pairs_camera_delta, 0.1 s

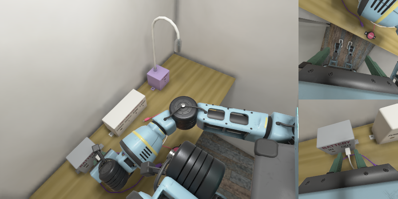R -213 255 677, -49 7 87, 63 -66 41, 36. L 89 233 416, 8 58 81, 44 -75 49, 110. Base. Camera 1582, -8 -58 -81

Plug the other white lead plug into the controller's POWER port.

R: position x=+27 y=-19 z=+1 rotation rx=-0.3 ry=+3.3 rz=+3.3 | L: position x=+0 y=+0 z=+0 | base forward=+0 left=+0 turn_left=+0.0
